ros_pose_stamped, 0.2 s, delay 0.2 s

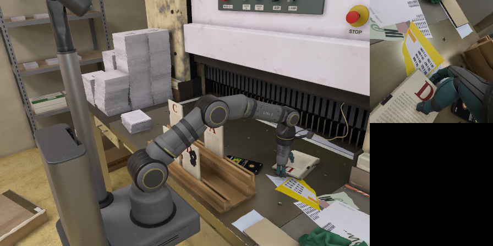R 592 -98 904, 53 9 -84, -83 -16 -54, 55, tips 12 6 105, 17 73 105, 4 74 105. Base. Camera -235 -703 1565, 48 77 -42, 83 -55 -6
pose: {position: {x: 0.5915, y: -0.0979, z: 0.9038}, orientation: {x: -0.739, y: 0.612, z: -0.183, w: 0.215}}
gripper: {position: 0.0551}
thumb: {thumb_x: 0.0123, thumb_y: 0.0055, thumb_z: 0.1047}
index: {index_x: 0.0173, index_y: 0.0729, index_z: 0.1051}
middle: {middle_x: 0.0039, middle_y: 0.0736, middle_z: 0.1048}
base: {forward: 0.0000, left: 0.0000, turn_left: 0.000}

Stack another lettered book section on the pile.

pose: {position: {x: 0.5810, y: -0.1003, z: 0.9029}, orientation: {x: -0.733, y: 0.608, z: -0.197, w: 0.234}}
gripper: {position: 0.0552}
thumb: {thumb_x: 0.0124, thumb_y: 0.0062, thumb_z: 0.1047}
index: {index_x: 0.0174, index_y: 0.0731, index_z: 0.1053}
middle: {middle_x: 0.0038, middle_y: 0.0738, middle_z: 0.1046}
base: {forward: 0.0001, left: 0.0000, turn_left: 0.000}
